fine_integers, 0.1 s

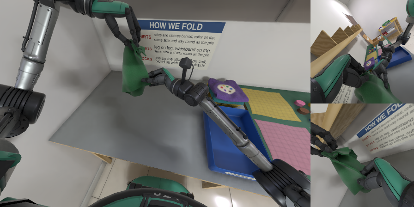R 486 115 273, 1 97 -25, 100 -1 2, 0, tips 16 36 125, 22 51 126, 3 51 125, -13 47 122, -27 49 110. L 496 140 406, 7 -42 -91, -16 89 -42, 2, tips 21 -32 125, 22 -51 126, 3 -47 126, -13 -47 121, -27 -49 109. Base. Head 9 43. Camera 126 13 534, 65 11 -75, 15 -99 -2
48615,11452,27282,-13900,-14052,-11034,37,1576,3553,12536,2190,5091,12587,349,5089,12528,-1268,4721,12191,-2738,4906,10967,49569,13980,40578,-2626,30223,-6718,218,2088,-3188,12480,2195,-5135,12598,324,-4677,12554,-1284,-4674,12136,-2737,-4879,10905,0,0,0,1514,7511

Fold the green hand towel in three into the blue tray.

48610,11451,27284,-13899,-14052,-11036,0,1941,7277,10742,1829,3051,11572,476,4245,12088,-1260,4648,12177,-2701,4844,10955,49564,13976,40594,-2621,30223,-6714,0,1980,-6657,10958,1840,-2972,11608,488,-3824,12024,-1280,-4657,12127,-2791,-4871,10870,-1,-4,-1,1490,7503
